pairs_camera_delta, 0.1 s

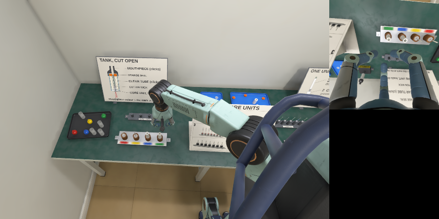R -10 63 894, 1 51 86, -87 -42 26, 33, tips 0 -25 147, 22 12 147, -21 12 147. Base. Camera 996, -2 -54 -84

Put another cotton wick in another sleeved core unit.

position x=+28 y=-32 z=-31 rotation rx=-0.2 ry=-0.7 rz=-1.9 thumb thumb_x=+0 thumb_y=+0 thumb_z=+0 index index_x=+1 index_y=+0 index_z=+0 middle middle_x=+0 middle_y=+0 middle_z=+0
